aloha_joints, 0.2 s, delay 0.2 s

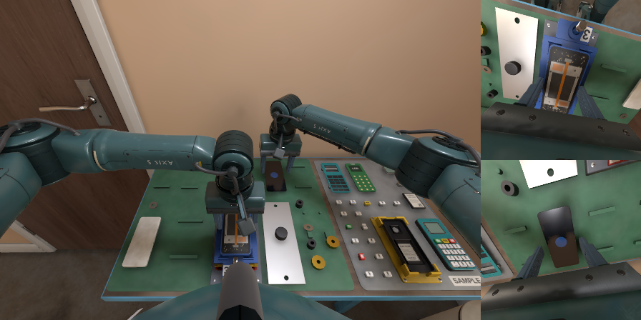R joints 75 18 -82 63 -103 86 -136, 569 -111 39, 0 1 -100, 0 100 1, 69. L joints 81 19 -92 110 -100 88 -89, 358 9 77, 0 0 -100, 0 100 0, 65. Torso joints 373. Base. Head 0 43. Camera 112 0 503, 73 0 -68, 0 -100 0
[1.411, 0.328, -1.604, 1.920, -1.743, 1.538, -1.548, 0.59, 1.315, 0.319, -1.439, 1.097, -1.801, 1.500, -2.375, 0.63, 0.373, 0.000, 0.000, 0.000, -0.001, 0.751]

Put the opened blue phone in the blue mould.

[1.399, 0.327, -1.617, 1.914, -1.760, 1.527, -1.551, 0.52, 1.288, 0.306, -1.452, 1.065, -1.815, 1.464, -2.390, 0.63, 0.373, 0.000, 0.000, 0.000, -0.002, 0.751]
